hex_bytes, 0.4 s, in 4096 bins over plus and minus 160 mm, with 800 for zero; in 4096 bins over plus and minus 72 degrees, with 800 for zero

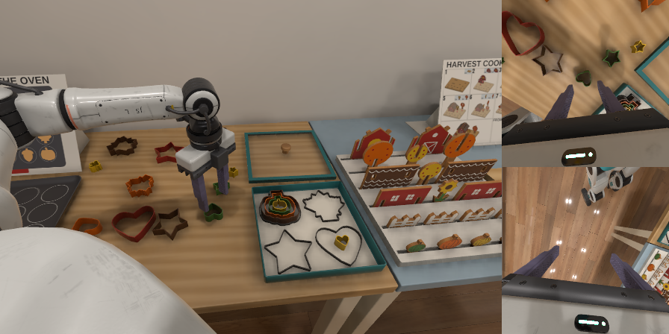R 431 204 -147, 0 100 0, -27 0 96, 128. L -91 451 420, 0 100 1, 60 -1 80, 60. Base. Head 40 40. Camera 528, 0 64 77, 100 0 0

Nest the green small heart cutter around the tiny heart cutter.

80080080080080080000086F7DC8E88067F47F488C800800800800800
